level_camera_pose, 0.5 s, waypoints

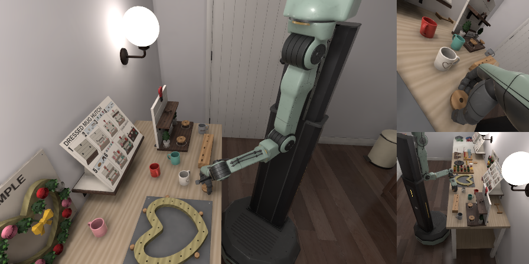R 39 878 744, -1 100 1, -25 -1 97, 54, tips 19 13 148, 31 84 150, 8 87 150, -13 49 74. Base. Camera 896, 0 58 81, 100 1 0
R510719436499600501475499597054t500500500i500500500m500500500r500500500 B500500500

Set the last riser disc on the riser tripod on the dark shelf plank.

R509714439500600501477499597038t501506500i499496500m500499500r500501499
